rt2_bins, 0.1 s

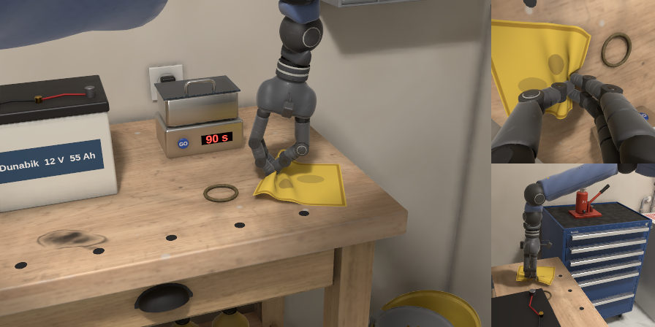R 894 -85 38, -8 18 -98, -36 91 19, 0, tips 0 -9 176, 15 4 178, -15 2 176. Camera -76 -536 546, 80 42 -43, 46 -89 -2

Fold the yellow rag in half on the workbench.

0 129 127 130 135 130 128 255 128 128 128 128 128 128 128 128 128
